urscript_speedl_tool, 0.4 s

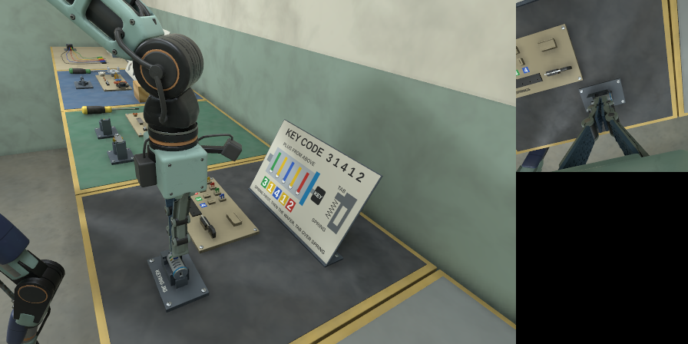R -99 358 381, 0 100 0, 52 0 -85, 1. Camera 437, 4 49 87, 100 -9 0

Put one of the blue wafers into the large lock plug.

speedl(in_tool([0.000, 0.000, 0.015, 0.00, 0.00, 0.00]), a=5)
rq_move(255)
